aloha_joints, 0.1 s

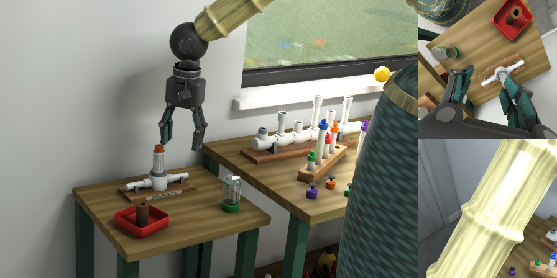R joints 138 8 32 102 -36 -48 101, 727 -19 155, 1 1 -100, 82 57 1, 64. Torso joints 403. Camera -259 755 646, 70 -61 -36, -63 -77 7
[2.401, 0.144, 0.551, 1.779, -0.635, -0.838, 1.763, 0.57, 0.403]

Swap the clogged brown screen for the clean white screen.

[2.400, 0.243, 0.596, 1.905, -0.789, -0.832, 1.464, 0.57, 0.403]
